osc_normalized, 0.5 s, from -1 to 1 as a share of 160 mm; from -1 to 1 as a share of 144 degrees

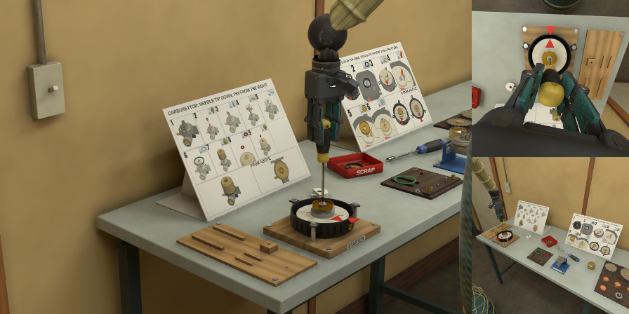R 622 -156 251, 1 1 -100, 34 94 1, 32. Camera -315 1297 809, 60 -73 -34, -77 -63 -1

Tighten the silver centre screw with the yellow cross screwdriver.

[-0.010, -0.014, -0.001, 0.002, 0.001, -0.295, 1.00]
